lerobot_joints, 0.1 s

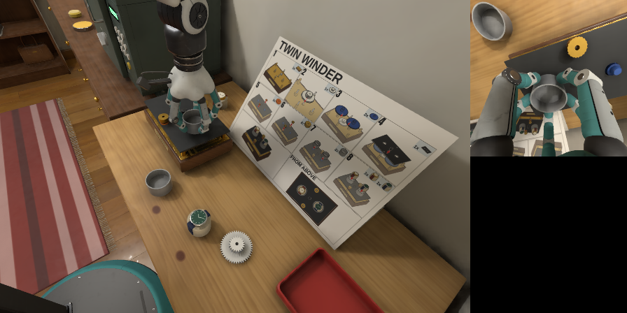R joints -24 51 103 0 26 -2, 531 214 105, 0 0 -100, 90 44 0, 56, tips 0 -36 147, 34 -11 147, 21 29 147, -21 29 147, -34 -11 147. Torso joints 861. Camera 396 -240 505, 33 57 -76, 89 -45 5
{"j1.pos": -24.3, "j2.pos": 50.8, "j3.pos": 102.6, "j4.pos": 0.3, "j5.pos": 26.3, "j6.pos": -2.0, "grip.pos": 35, "thumb_x.pos": 0.0, "thumb_y.pos": -35.8, "thumb_z.pos": 147.0, "index_x.pos": 33.7, "index_y.pos": -11.0, "index_z.pos": 147.2, "middle_x.pos": 21.2, "middle_y.pos": 29.0, "middle_z.pos": 147.4, "ring_x.pos": -21.1, "ring_y.pos": 29.3, "ring_z.pos": 147.0, "little_x.pos": -34.4, "little_y.pos": -11.1, "little_z.pos": 147.2, "t1.pos": 861.2}

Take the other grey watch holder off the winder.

{"j1.pos": -24.3, "j2.pos": 50.8, "j3.pos": 102.6, "j4.pos": 0.3, "j5.pos": 26.3, "j6.pos": -2.0, "grip.pos": 25, "thumb_x.pos": 0.0, "thumb_y.pos": -28.3, "thumb_z.pos": 143.9, "index_x.pos": 21.3, "index_y.pos": -7.1, "index_z.pos": 142.1, "middle_x.pos": 12.2, "middle_y.pos": 16.6, "middle_z.pos": 141.8, "ring_x.pos": -13.2, "ring_y.pos": 18.9, "ring_z.pos": 142.0, "little_x.pos": -21.4, "little_y.pos": -7.1, "little_z.pos": 142.2, "t1.pos": 861.2}
